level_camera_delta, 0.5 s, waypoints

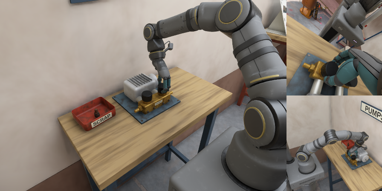R 73 418 638, -5 99 13, 32 14 -94, 37, tips 12 14 104, 18 64 105, 4 63 105. Base. Camera 1325, -1 59 81, 100 1 0

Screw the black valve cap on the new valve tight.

R500500501499645500482t504531490i499478494m500490497
